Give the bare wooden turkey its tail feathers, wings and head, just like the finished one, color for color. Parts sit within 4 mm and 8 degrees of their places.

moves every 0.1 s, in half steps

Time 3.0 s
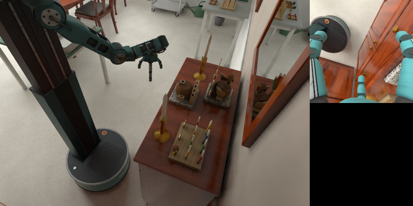C550 R497707495500600500588500452148t500416653i573542653m427542653e455647455

hold
R500506500
R500518500e500518500
R500536500e500536500
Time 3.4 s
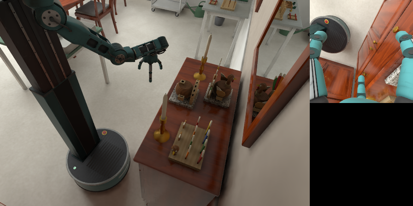C550 R497710495500600500588500452148t500416653i573542653m427542653e455648455

R500550500e500546500
R500552500e500544500
R500548500e500542500
R500542500e500542500
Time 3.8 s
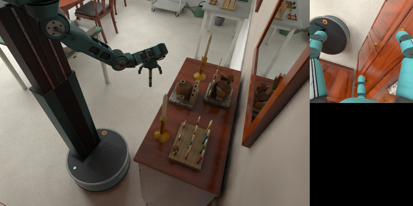C550 R497720495500600500588500452148t500416653i573542653m427542653e455657455

R500536500e500544500
R500524500e500540500
hold
hold
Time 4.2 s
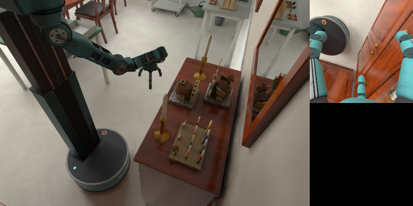C550 R497724495500600500588500452148t500416653i573542653m427542653e455665455

hold
hold
hold
B501500503
B507500516
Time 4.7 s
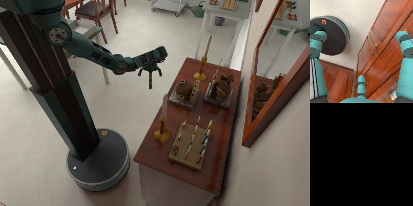C550 R497724495500600500588500452148t500416653i573542653m427542653e455664455

B515500533
R502502501 B521501546
B520501545
B514500531
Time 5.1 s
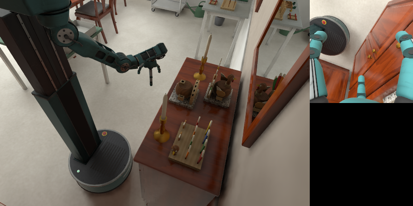C550 R497724504500600500593500462148t500416653i573542653m427542653e459664460

B509500510
R494496499 B513500492
B521500482
B524500480
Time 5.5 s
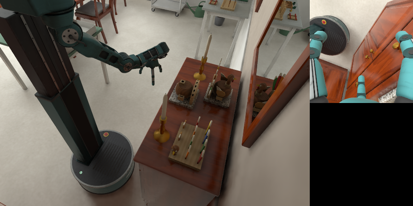C550 R501724502501600500593499462148t500416653i573542653m427542653e464664458

B516500487
hold
hold
hold
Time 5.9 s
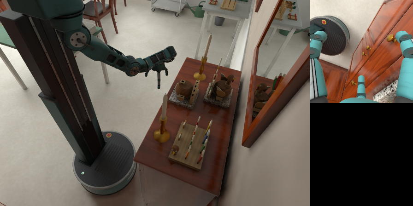C550 R509725497499600500592501460148t500416653i573542653m427542653e469664454

hold
hold
hold
hold
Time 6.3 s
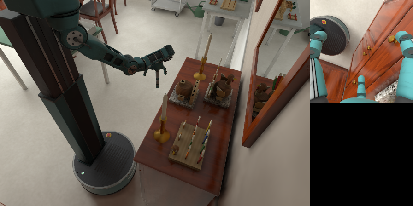C550 R507724498500600500592500460148t500416653i573542653m427542653e468664454

hold
hold
hold
R513486491493514501500t500504500i496498500m504498500
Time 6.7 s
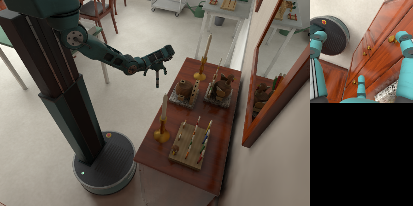C550 R507724498500600500592500460148t500416653i573542653m427542653e468664454

R533470479486528502500t500510500i492495500m508495500
R556444465478546500500t500512500i490494500m510494500
R566426455471560499500t500510500i491495500m509495500
R572412447468566497500t500507500i491495500m509495500
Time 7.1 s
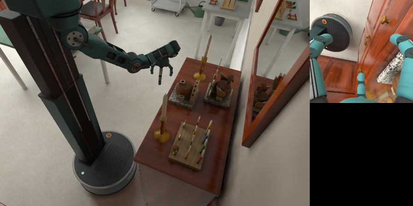C550 R515716492498599488580494440130t500427653i563537653m437537653e475659455

R573410436464568495500t500505500i491495500m509495500
R572412429464568495500t500505500i491495500m509495500
R569416421467566494500t500506500i491495500m509495500
R563422411470562494500t500507500i490495500m510495500
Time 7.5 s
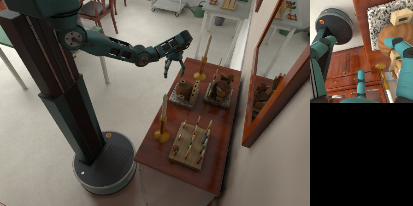C550 R530698478490594467542474413109t500434653i553531653m447531653e486647453

R557428401472560493500t500508500i490494500m510494500
R552438392477554493500t500508500i490494500m510494500
R547448385480550495500t500508500i490494500m510494500
R542458378485544495500t500508500i490494500m510494500
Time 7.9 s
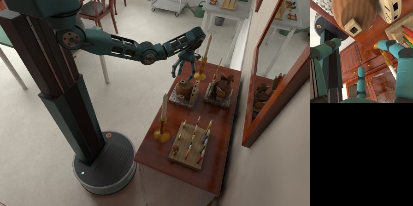C550 R542682454476587457499455411081t500445653i540523653m460523653e494638444

R537464373487540491500t500508500i489494500m511494500
R532474370486536488500t500511500i495497500m505497500
R529482371485536486500t500512500i495497500m505497500
R527494370483536480500t500512500
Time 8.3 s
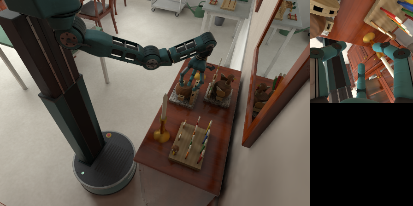C550 R549676427470585457471448420060t500458653i531518653m469518653e498636431

R528504369480536477500t500503499i494496498m506496498
R524516369477534475500t500512496i482490493m518490493
R523524370477532475500t500502500i499499500m501499500
R517534378476528477500t500509498i493496498m507496498
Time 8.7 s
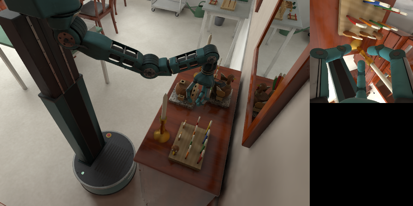C550 R554679400472583452443445439034t500469651i519511649m481511649e497639419

R512540392478524478500t500499502i509505503m491505503
R506538418483518485500t500499501
R503530445488510489500
R502516474494504495500
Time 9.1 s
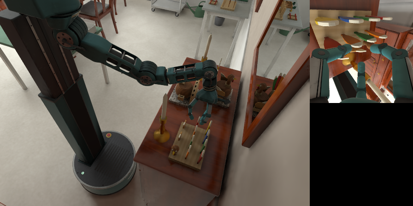C550 R556685382474580446430446454045t500468652i526515652m474515652e494643413

R501506494
hold
hold
hold
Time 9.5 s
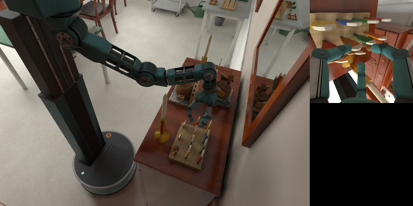C550 R556686380475579445429446455048t500468652i528516652m472516652e494644413

R502512501t500503500i498499500m502499500
R502526501498500499500t500505500i496498500m504498500
R501534498t500505500
R500536496t500505500i496498500m504498500
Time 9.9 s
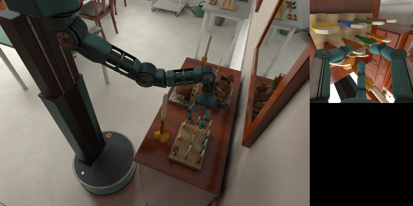C550 R556692380475579444428446456040t500472652i525514652m475514652e493645413

R497536492t500505500i496498500m504498500
R496534491t500505500i496498500m504498500
R496530491t500505500i496498500m504498500
R496526491t500505500i496498500m504498500
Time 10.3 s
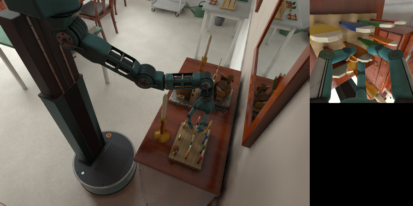C550 R556698378475579444428446456031t500478652i521512652m479512652e492646412

R496520494t500505500i496498500m504498500
R498514495t500505500i496498500m504498500
Rt500505500i496498500m504498500
Rt500505500i496498500m504498500
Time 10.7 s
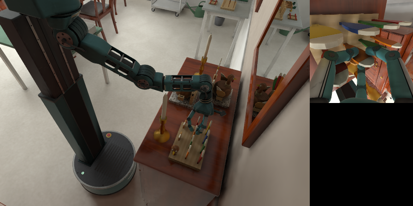C550 R555701377475579444428446456018t500485652i516509652m484509652e492647412

Rt500505500i496498500m504498500
Rt500505500i496498500m504498500
Rt500505500i496498500m504498500
Rt500505500i496498500m504497500
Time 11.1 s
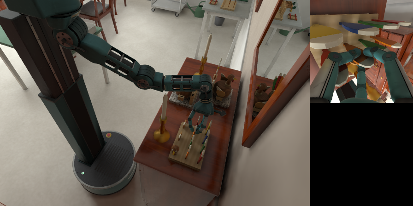C550 R555701377475579444428446456009t500490653i512507653m487508653e492647412

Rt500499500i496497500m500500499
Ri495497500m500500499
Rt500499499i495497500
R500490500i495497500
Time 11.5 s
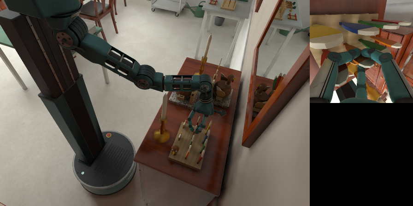C550 R555701377475579444428446456007t500489653i508504653m486508653e492647412

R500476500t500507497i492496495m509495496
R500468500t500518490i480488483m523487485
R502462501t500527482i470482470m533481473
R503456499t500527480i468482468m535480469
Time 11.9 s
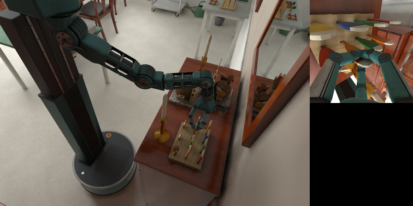C550 R555695377475579444428446456001t500493651i505503651m488507652e492647412

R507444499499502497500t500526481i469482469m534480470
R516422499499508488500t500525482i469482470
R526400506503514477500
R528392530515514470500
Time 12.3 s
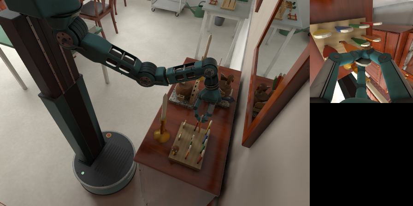C550 R559677378481583447420456460000t500494650i505503651m488507651e494643411

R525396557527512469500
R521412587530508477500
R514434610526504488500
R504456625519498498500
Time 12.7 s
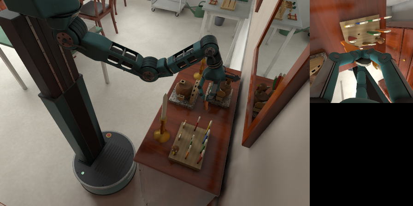C550 R563661394491593463413475457000t500494650i505503651m488507651e497638414

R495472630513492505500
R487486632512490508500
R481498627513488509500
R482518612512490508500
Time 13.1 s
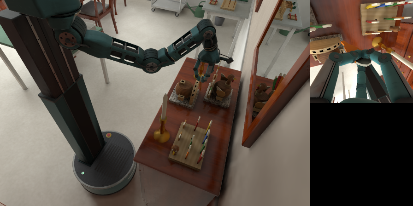C550 R561658425489595472418476448000t500494650i505503651m488507651e498636427

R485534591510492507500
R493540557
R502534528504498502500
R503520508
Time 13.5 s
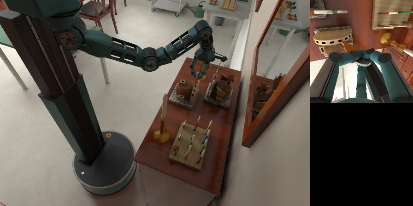C550 R560665436487596475420475445000t500494650i505503651m488507651e496639433

hold
R499500497501500498500
hold
R500500500
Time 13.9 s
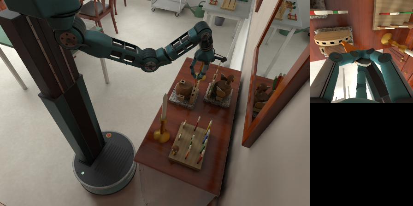C550 R560666436488596476420476445000t500494650i505503651m488507651e496640433

hold
R500504504
R499506506
R499508506
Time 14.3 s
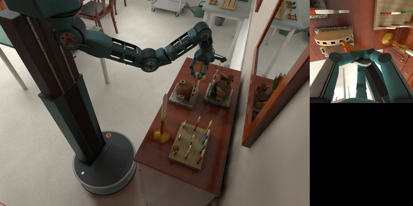C550 R560667437488596476420476445000t500494650i505503651m488507651e496640433

R500506504
R501508503
R501510503
R501508503
